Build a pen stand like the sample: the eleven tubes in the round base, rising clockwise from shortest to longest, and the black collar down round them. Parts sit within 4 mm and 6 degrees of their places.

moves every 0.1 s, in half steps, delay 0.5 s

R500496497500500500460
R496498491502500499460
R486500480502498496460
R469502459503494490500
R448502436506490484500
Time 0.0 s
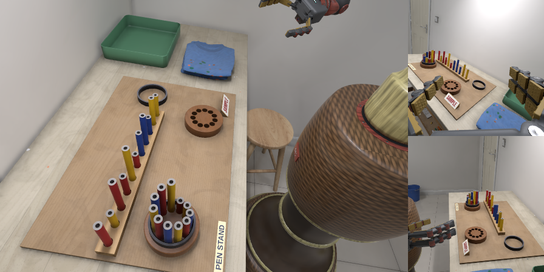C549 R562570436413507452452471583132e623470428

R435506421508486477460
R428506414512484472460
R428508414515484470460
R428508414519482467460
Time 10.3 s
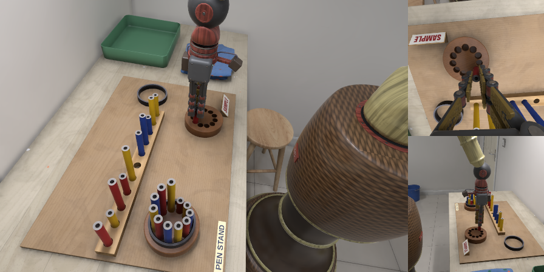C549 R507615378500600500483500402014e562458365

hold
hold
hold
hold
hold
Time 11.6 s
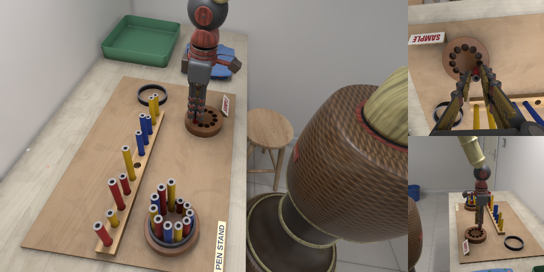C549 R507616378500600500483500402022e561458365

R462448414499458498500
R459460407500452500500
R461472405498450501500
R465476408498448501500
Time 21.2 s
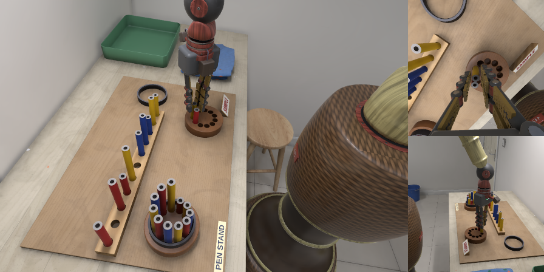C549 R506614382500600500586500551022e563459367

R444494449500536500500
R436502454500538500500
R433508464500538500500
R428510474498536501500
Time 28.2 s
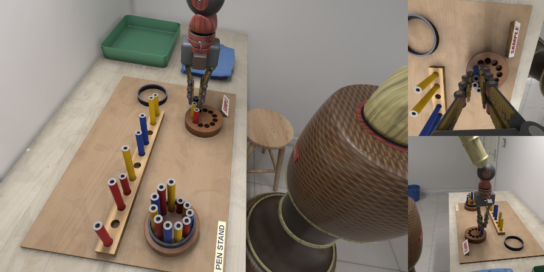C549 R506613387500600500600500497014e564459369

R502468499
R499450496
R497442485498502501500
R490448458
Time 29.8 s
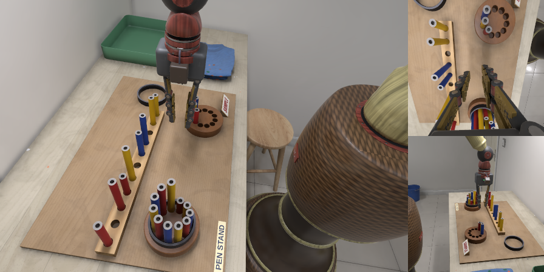C549 R495600352500600501600500491026e567454350

R442508448
R433512478497502500500
R431512499
R444508507
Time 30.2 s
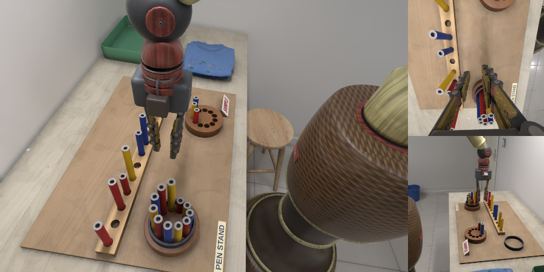C549 R489600330501600501599500487026e562458340

R467504506
R488498501500500503500
R498496501
hold
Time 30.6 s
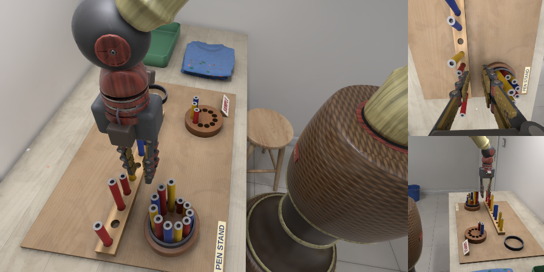C549 R477602318501600501599499485026e554465334

hold
hold
hold
R501512502
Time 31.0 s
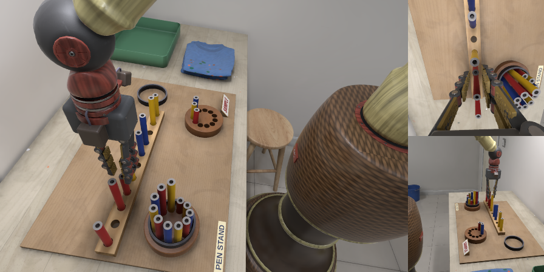C549 R468604319501600500599499485026e548470334

R501528502
R501536502
R503530500498500501484
R504520502
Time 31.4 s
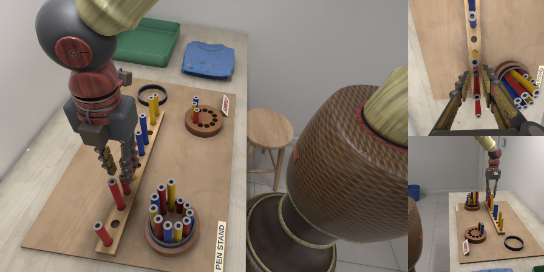C549 R468604319500600500599500485026e548470334

R504510502
hold
hold
hold
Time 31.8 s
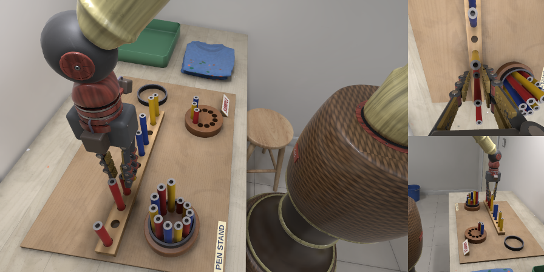C549 R467609319501600500599499485026e546473334

hold
R504496502
hold
hold
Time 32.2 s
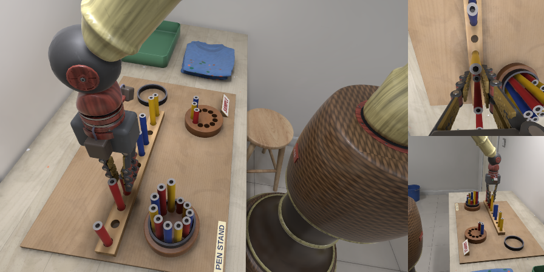C549 R467613319500600499599500485019e545474334

hold
R501482502
R503468500
R508446501501502502500
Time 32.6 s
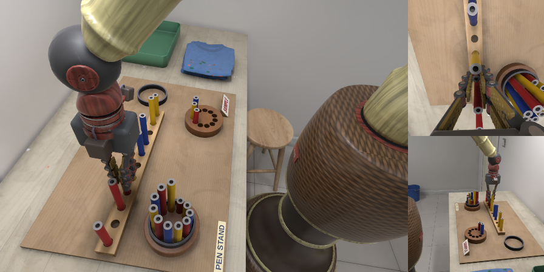C549 R468613319500600499599500485014e545474334

R521434502502504499500
R542432505500506500500
R568444511500510500500
R587462527500514500500
R593474542500516497500
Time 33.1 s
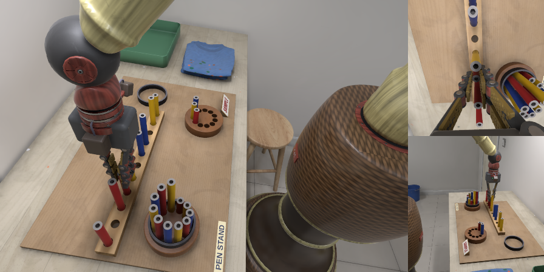C549 R468609319500600499599500485014e546472334

R590488559500518497500
R583496569500520497500
R575500579500522497500
R570504586502522499500
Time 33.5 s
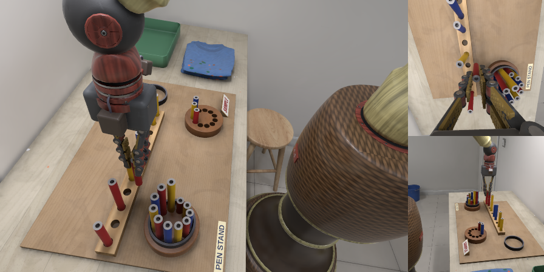C549 R478597320499600500598501479014e556462335

R561508591502522499500
R555510596502520499500
R544512598500520500500
R539516602502518499500
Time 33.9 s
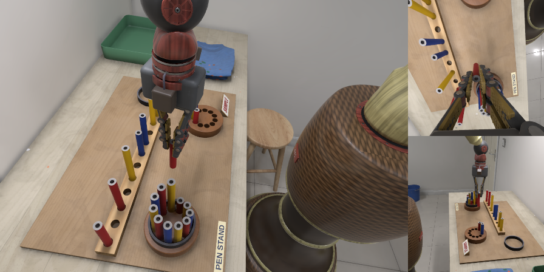C549 R496596332500600500594500466014e568453341

R533518604502516499500
R529518604503514500500
R517518605
R507518605503504500500
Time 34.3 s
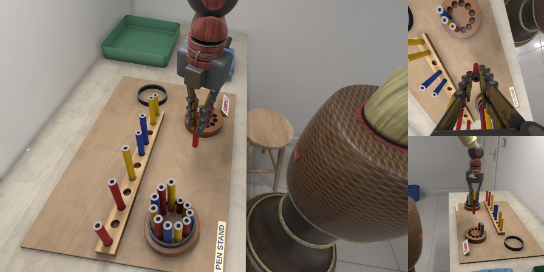C549 R508598351500600499588500453014e575450349

R492514593502502499500
R480508575
R477500550
R482496527
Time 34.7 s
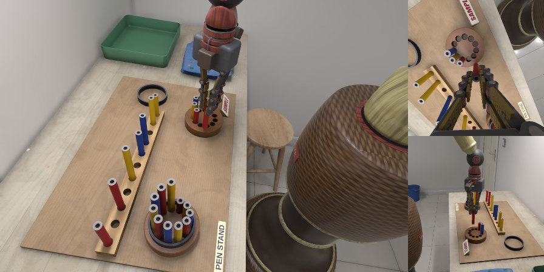C549 R514602371500600499582500443014e577450358

R491494511
hold
hold
R500498500
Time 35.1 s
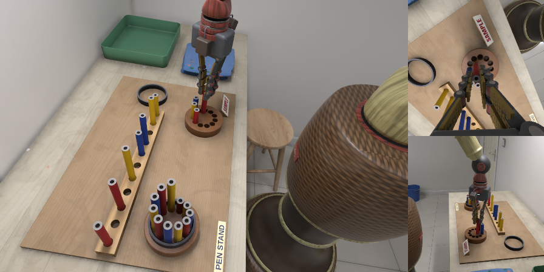C549 R512605389500600499581499442014e573453368

hold
hold
hold
R500498500
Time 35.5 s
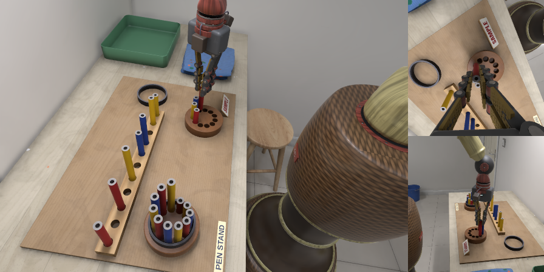C549 R510605391500600500582500442014e572454369

Re485496503
hold
hold
hold
hold
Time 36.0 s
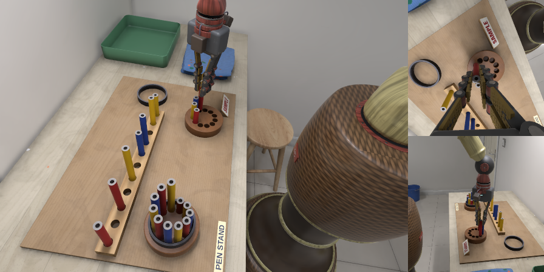C549 R510605391500600500582500442014e572454369

R502500499
R500504497
R500506497
R502508499
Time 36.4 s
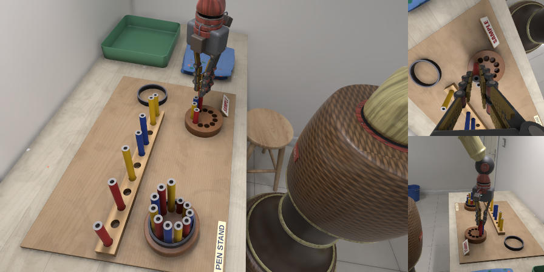C549 R510605391500600500582500442014e571454369

R503508500
R504508502
R503508500
R503508500
R503508500
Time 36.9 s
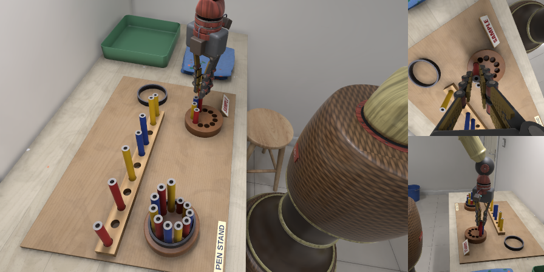C549 R510606390500600500582500442014e570455369

R503508500
R503510500
R503506500
R503502500
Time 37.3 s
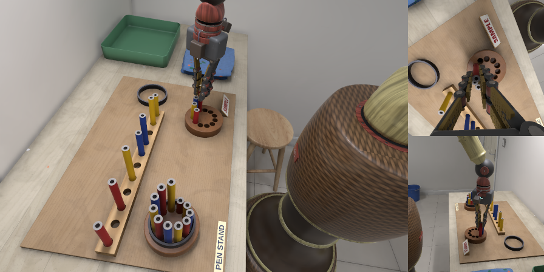C549 R510609390500600500582500442014e569456370

hold
hold
hold
hold
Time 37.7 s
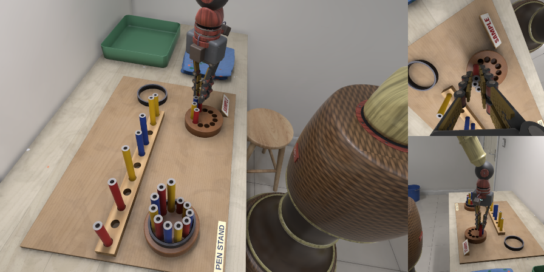C549 R510611390500600500582500442014e567457370

R503496500
hold
hold
R503496500500500500510
R503496500500500500508
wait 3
R501498502
R501490502500500500504
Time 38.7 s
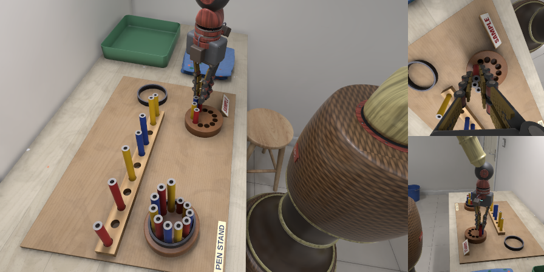C549 R510611390500600500582500442014e567457370

R503474500
R500458497
R497448495500498500500
R474450491500492500500
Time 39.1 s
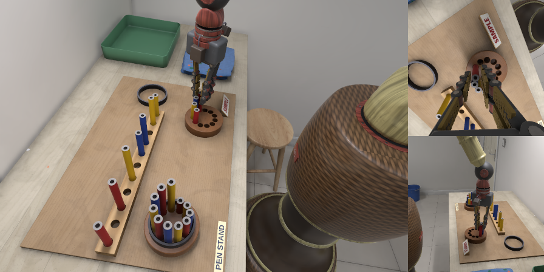C549 R510611390500600500582500442022e567457370

R446462486500484500500
R419484481500476500500
R399500481498468501500
R398508483498468501500
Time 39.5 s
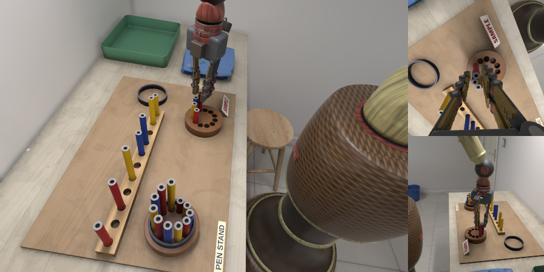C549 R510607390500600500582500442026e570455369

R409510485498472501500
R430506490500482503500
R455502495
R477500499
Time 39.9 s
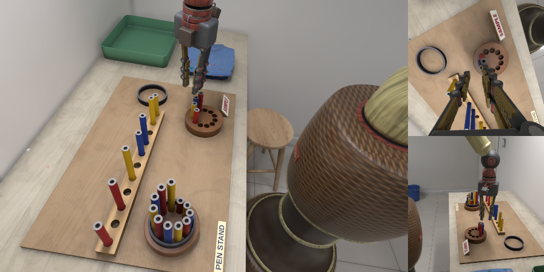C549 R503600388500600500586500449026e568455367

hold
hold
R504496502500500500500
hold
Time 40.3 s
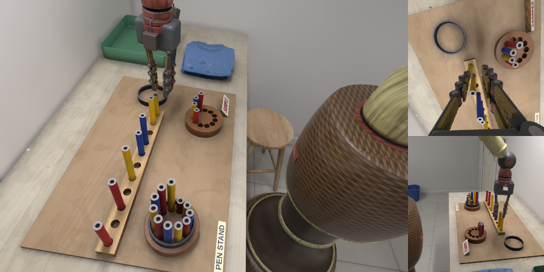C549 R482602385501600500595499468026e556463366

hold
R503514500
R503530500
R506538501
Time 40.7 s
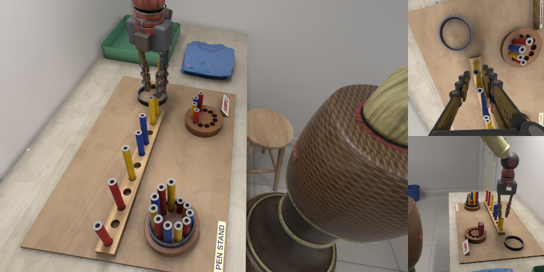C549 R477602384500600500595500469026e554464366

R501530502501500502484
R504520502
R503510500
hold
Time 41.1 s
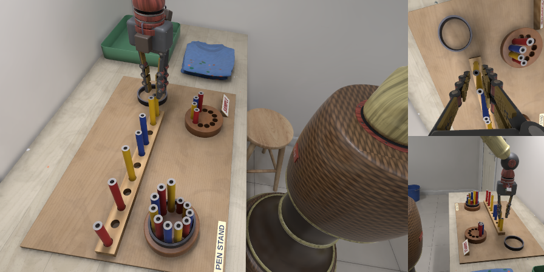C549 R477603385500600500595500469026e554465366

hold
hold
hold
hold
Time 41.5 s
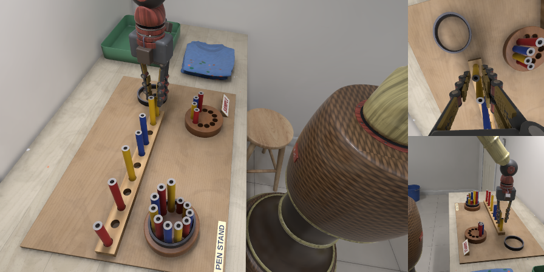C549 R477611385500600500595500469024e551468367

R504484502
R504468502
R508452504500504500500
R517444507499510498500
R533446516499520498500
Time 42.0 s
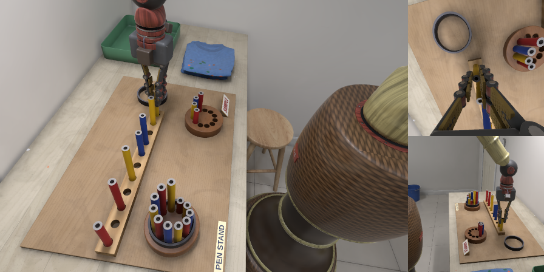C549 R477611384500600500595500469014e550469367

R549454524500528500500
R557466529500534500500
R554476528499536498500
R551488528499536498500
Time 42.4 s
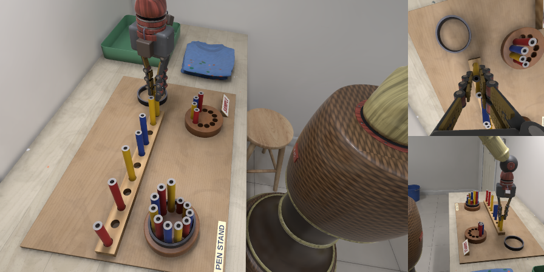C549 R478605385500600501595500467014e553466367

R548494527500536500500
R549498529502536499500
R551498528502536499500
R553500527499538498500
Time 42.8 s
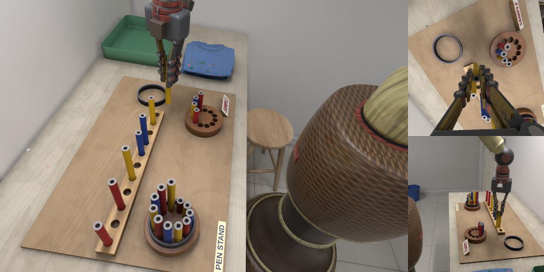C549 R488596389499600500586501449014e562458367

R555502523500536500500
R559504515500534500500
R557508501502532499500
R549518483500528497500
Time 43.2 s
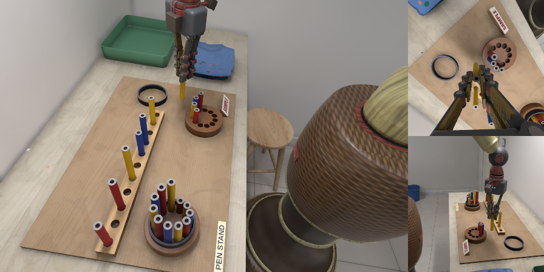C549 R496596394499600500572500431014e568455370

R536528468500522497500
R521526468500512500500
R508516477
R505506487
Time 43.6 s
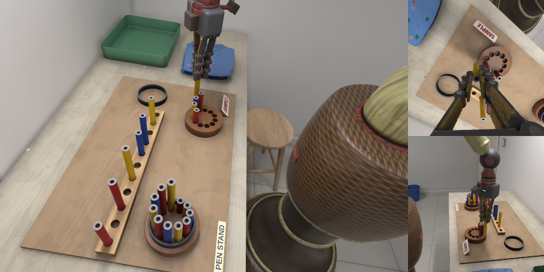C549 R509597398499600500549500413014e574452371

hold
hold
hold
R501498502
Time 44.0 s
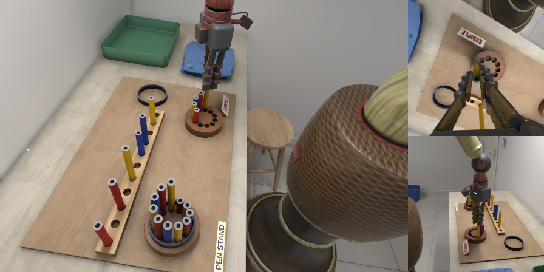C549 R515602394500600500538500407014e576452370

R502500499
R502504499
R502506499
R502508499
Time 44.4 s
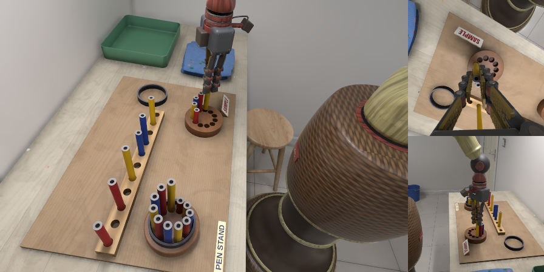C549 R515603392500600500538500407014e576452369

R502508499
R503508500
R503508500
R503508500
R503510500
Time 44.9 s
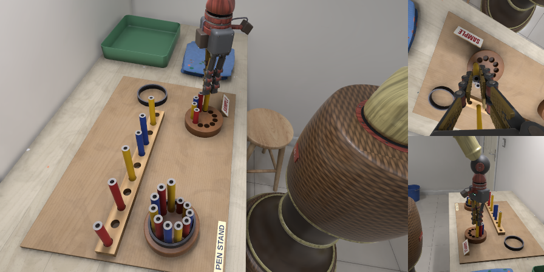C549 R515604392500600500538500407014e575453369

R503510500
R503508500
R503506500
hold
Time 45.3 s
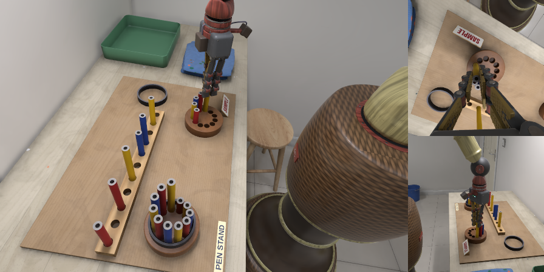C549 R515607391500600500538500407014e573454370

hold
hold
R503496500500500500510
R503496500500500500508
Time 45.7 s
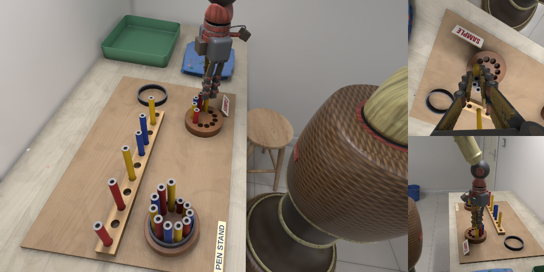C549 R515609391500600500538500407014e572455370

hold
hold
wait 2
R500494500500500500504
R500484500
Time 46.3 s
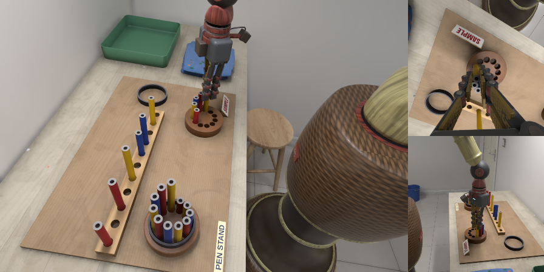C549 R515610392500600500538500407014e571455370

R502470499
R502454496
R499444491
R486450473500498500500
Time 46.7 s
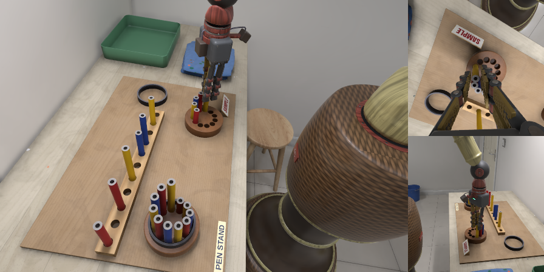C549 R515610391500600500538500407022e571455370

R474466452499496498500
R460484428499494498500
R449494416500490500500
R447500410500488500500
